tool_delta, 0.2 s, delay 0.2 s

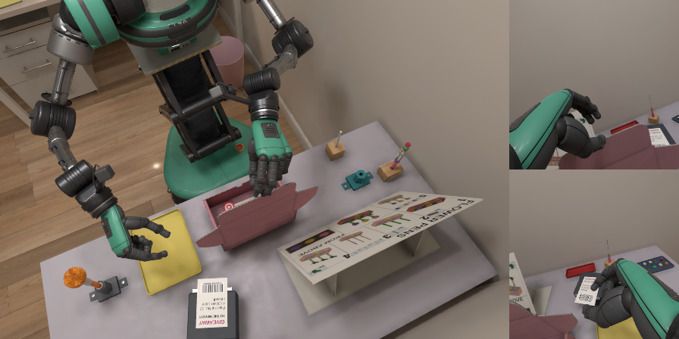R -230 709 197, 75 66 0, -1 1 -100, 15, tips 15 26 125, 15 68 126, 6 44 74, -10 40 66, -21 39 59. L -21 631 297, -19 78 -60, -36 51 78, 26, tips 15 -26 125, 24 -68 125, 6 -67 125, -10 -40 66, -21 -39 60. Camera 950, -4 88 47, 100 4 0

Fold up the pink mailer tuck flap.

R499499514499503501499t500500500i501500500m500500499r500500500l500500500 L497504507500500500499t500499500i500500500m500501500r499500500l500500500
